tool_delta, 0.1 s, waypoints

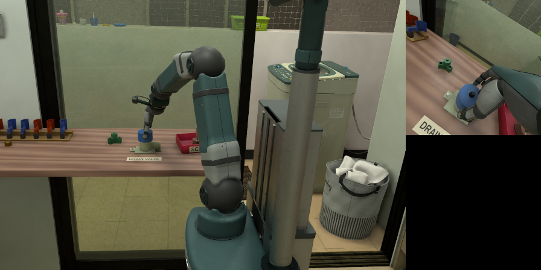R -206 545 1384, -23 97 -9, -13 6 99, 45, tips 16 6 125, 15 88 125, 6 44 74. Base. Camera 622, 1 37 93, 100 -4 0

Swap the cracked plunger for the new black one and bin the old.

R501500500502490486501i500500500m500500500 B500500500
